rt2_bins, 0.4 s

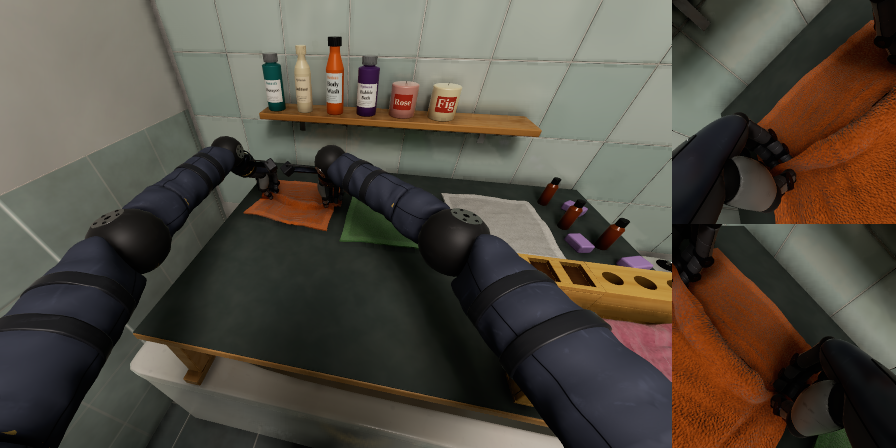R 759 27 16, 4 0 -100, 100 2 4, 3, tips 17 44 121, 21 62 125, 4 63 125, -13 57 122, -27 59 109. L 801 204 16, 4 0 -100, -94 34 -4, 1, tips 17 -45 121, 21 -63 125, 4 -60 124, -13 -56 122, -28 -57 109. Base. Head 0 40. Camera 133 -1 462, 77 0 -64, 0 -100 0

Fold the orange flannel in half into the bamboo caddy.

0 128 128 138 128 128 128 255 128 128 128 128 128 128 128 128 128 128 128 128 128 128 128 128 128 136 129 129 129 255 128 127 127 128 128 128 128 128 128 128 128 128 128 128 128 128 128 128 128 128
